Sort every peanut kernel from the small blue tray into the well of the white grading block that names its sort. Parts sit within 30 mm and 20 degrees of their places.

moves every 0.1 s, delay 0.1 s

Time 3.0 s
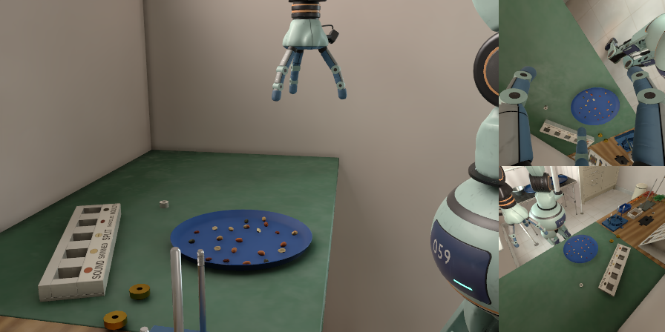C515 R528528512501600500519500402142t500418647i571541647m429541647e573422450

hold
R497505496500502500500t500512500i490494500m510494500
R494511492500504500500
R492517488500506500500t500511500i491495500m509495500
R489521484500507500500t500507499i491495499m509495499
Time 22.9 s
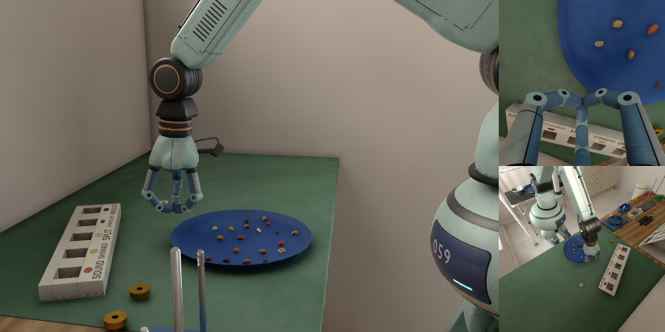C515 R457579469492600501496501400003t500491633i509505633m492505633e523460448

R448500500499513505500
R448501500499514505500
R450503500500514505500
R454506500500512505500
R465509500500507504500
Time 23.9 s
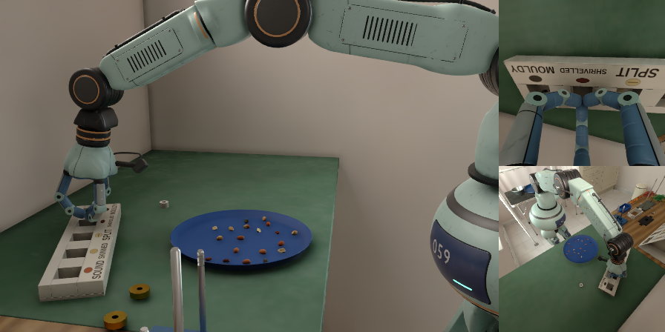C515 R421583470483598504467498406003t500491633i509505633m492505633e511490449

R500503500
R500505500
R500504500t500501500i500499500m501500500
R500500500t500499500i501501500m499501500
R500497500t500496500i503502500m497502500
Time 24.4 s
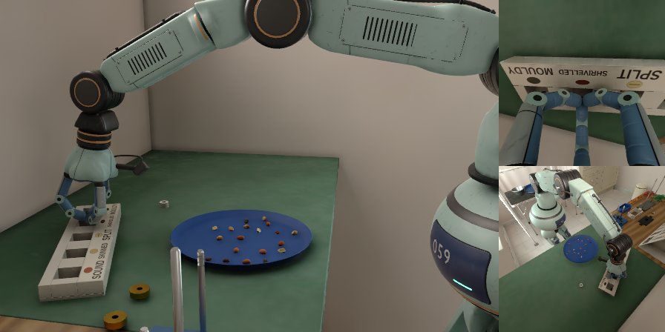C515 R421584470482598504467498406004t500491633i509505633m492505633e511491449

R503494500t500494500i505503500m495503500
R514491498499500499500t500494500i504502500m495503500
R527489496499500498500
R539491495500500497500m498501500
R547494494500500496500
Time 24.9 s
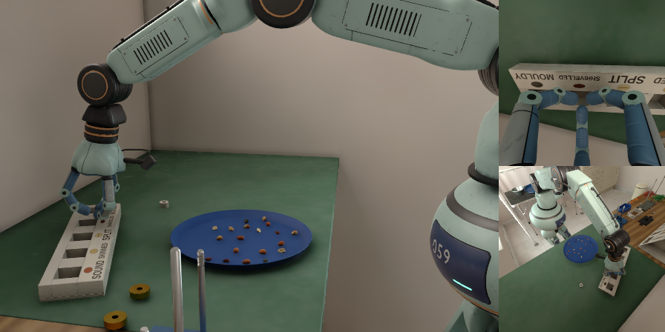C515 R429580468484599503467498406016t500485633i514508633m487508633e515476448

R551497493499499495500
R550499493499499495500
R550500493499499495500
R551500493499499494500
R551501493499500494500
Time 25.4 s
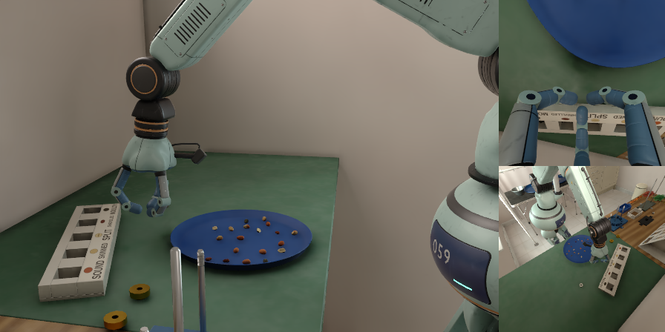C515 R456579464491600502468499405016t500484633i514508633m486508633e525457446

R549503493499500495500
R548507493499499495500
R543510494499499495500
R531513496
R519513498500500498500
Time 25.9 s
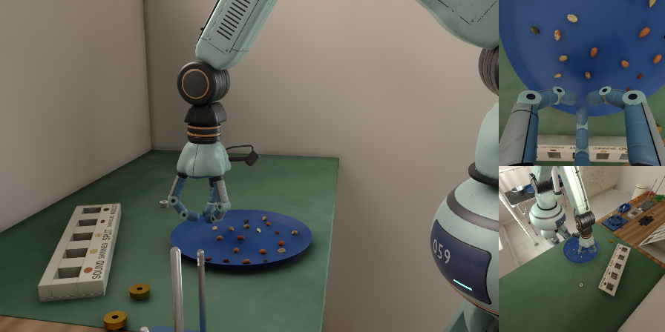C515 R482582460499600500469500405016t500484633i514508633m486508633e531449445

R508509499
hold
R500500500
hold
R500501500
R500508499500502500500
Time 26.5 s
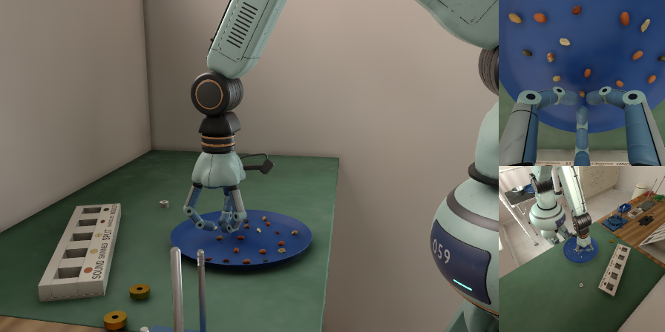C515 R485585460500600500469500405016t500484633i514508633m486508633e530450445

R500515499500503500500t500505500i496497500m505497499
R500514500
R500509500500501500500t500505500i495497500
R500504500t500505500i495498500m504497500
Rt500499500i499500500m502499500
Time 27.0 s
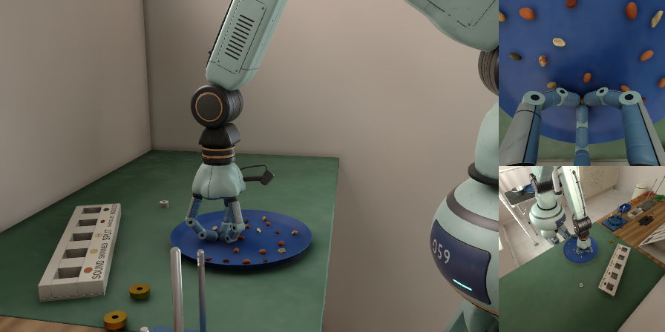C515 R485591460500600500466500406007t500489633i510506633m490506632e527453446

Rt500501499i498499498m502498498
Rt500502497i496497496m504497496
R500498500m504498497
R500493500
R500484500
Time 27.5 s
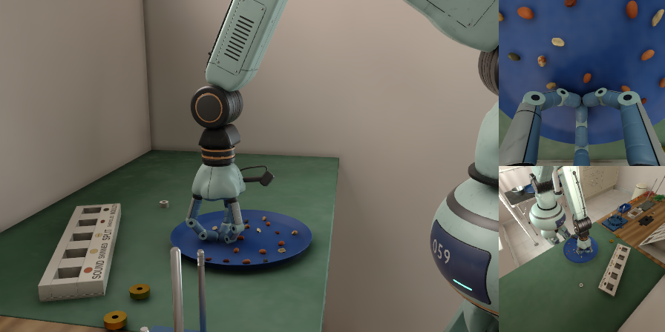C515 R485590460500600500466500406005t500490632i509505632m491505632e528453445

R500479500t500503498i495498497m504498497
R500485500
hold
R500500500
hold
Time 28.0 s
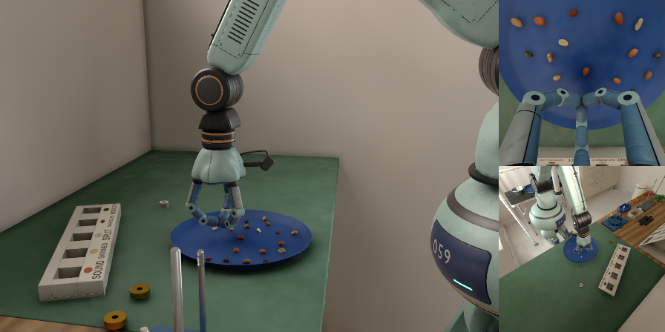C515 R485584460500600500466500406005t500490632i509505632m491505632e531449445

R499499499
R491494496
R481489492
R469490486
R459493482500500501500
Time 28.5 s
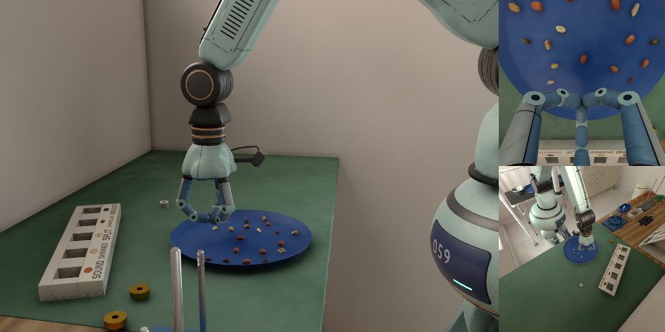C515 R477580457500600500466500406005t500490632i509505632m491505632e530450442

R454496480
R453498480
R454500479
R453500479
R454501480
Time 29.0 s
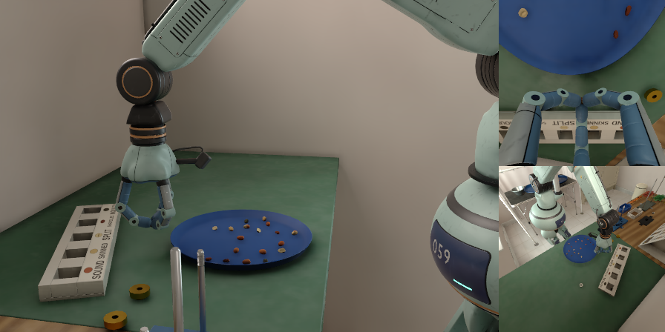C515 R452579446500600501466500406005t500490632i509505632m491505632e520463437

R454502480499499502500
R456504480
R459506482i496497498m505499497
R469509487
R480509491
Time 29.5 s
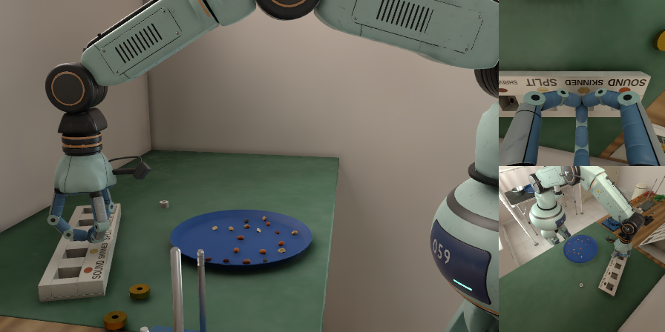C515 R431581437499600500467500406005t500490632i509505632m492505632e512481433

R490505496
R497502499t500502499i497498498m503499498
hold
hold
R499502501i497499498
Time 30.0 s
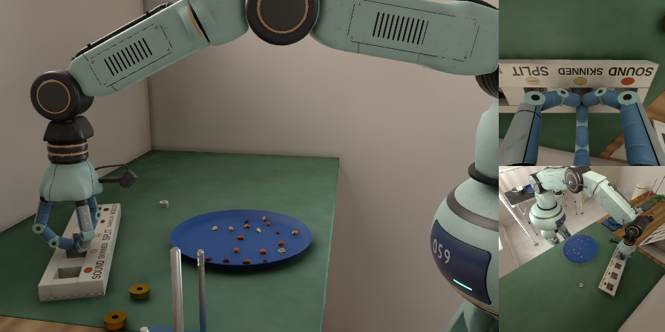C515 R427583435498600500467499406005t500490632i510504632m492505632e510490432

R499505501t500501499i498499498m502499498
Ri499500500m501500500
R500500500t500499500i501500500m499501500
R500496500t500497500i503502500m497502500
R502494501t500495500i504502500m496502500
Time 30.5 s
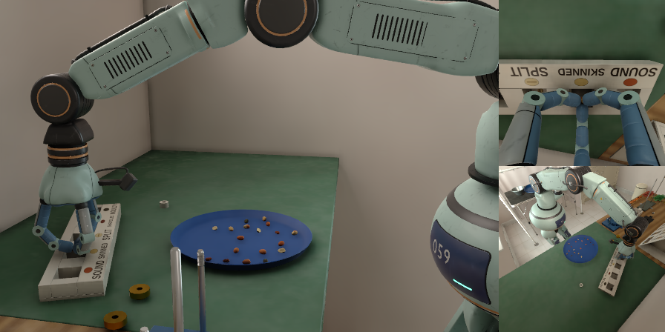C515 R427584435498600500467499406006t500489632i510504632m491506632e509491433

R512491508m496502500
R524489517500499500500i502502500
R534490524500497500500
R540494528500497499500t500500501m499500501
R543497530501497499500
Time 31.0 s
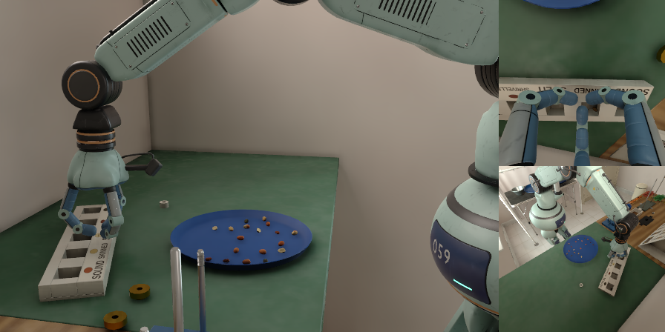C515 R438580443498600500469499405015t500485632i514507632m487508632e514476435

R543498530501497499500
R543499529500497498500
R543500530500497498500
R543501531500497499500
R542503530500497499500
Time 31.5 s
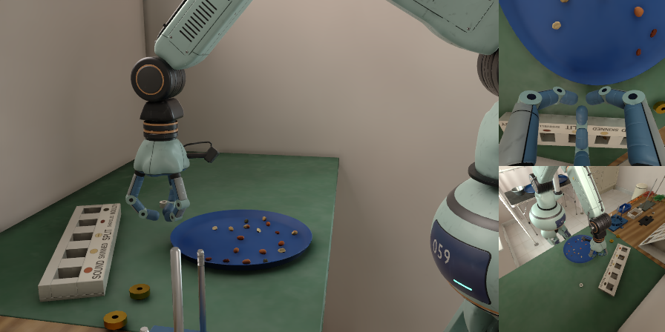C515 R464579461499600500475499403015t500485633i514507632m487508633e526456445

R541507528501497499500
R538510526501497499500
R527513519
R516513511
R507508505
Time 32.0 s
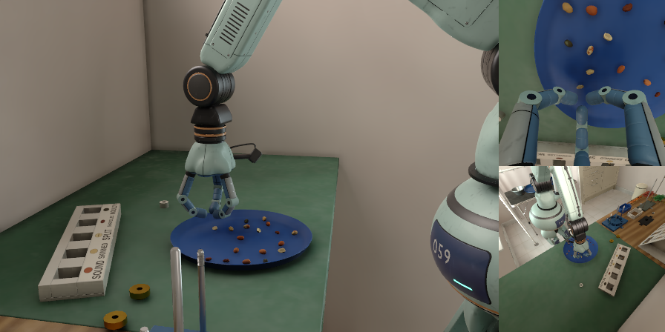C515 R481585472499600500479500402015t500485633i514507632m487508633e530452451

hold
hold
hold
R500509500
R500516500
R499515500
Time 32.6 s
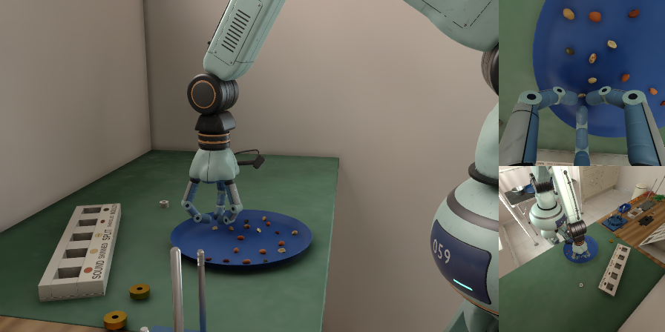C515 R482588473500600500479500402015t500485633i514507632m487508633e529454452

R499508500
R500504500
hold
Rt500505500i496498501m505497500
hold
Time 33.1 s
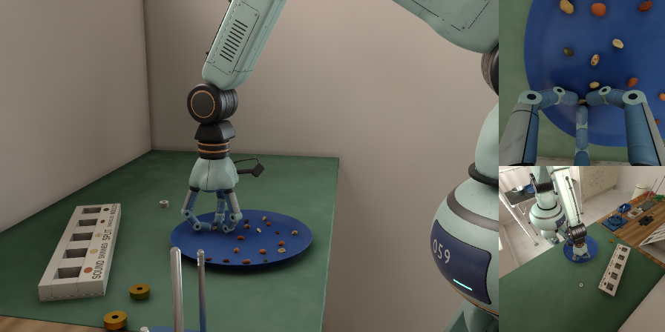C515 R482591473500600500479500402014t500486633i513507632m487507633e527456453

Rt500505500i496498500
Rt500505500i495498500m505497500
R500501500t500505500i495498500m505497500
Rt500500499i499500499m501499499
Rt500500498i498499497m502499497
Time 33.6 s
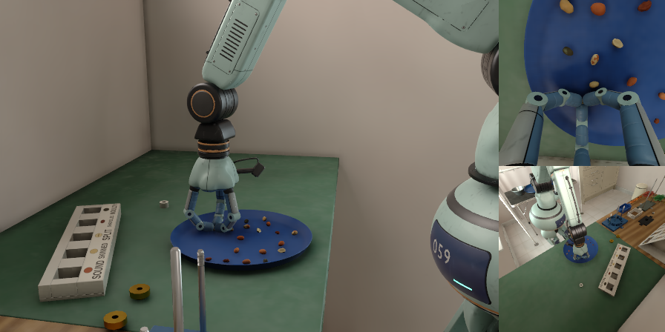C515 R482591473500600500479500402003t500492633i509505634m492505634e527456453

R501499500
R500493500i499499499m502499498
R500484500t500501500
R500479500
R500485500
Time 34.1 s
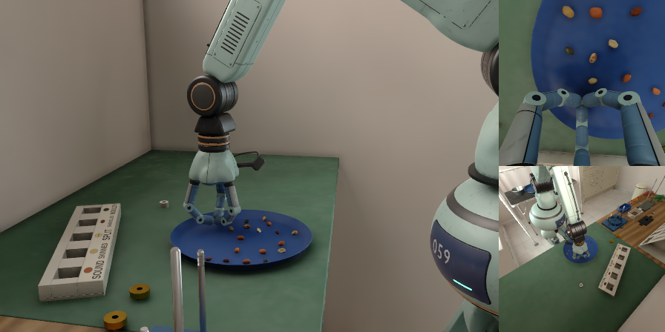C515 R482585473500600500479500402004t500490632i509505632m492505632e530452452

hold
hold
hold
R491494497
R481489493500501501500
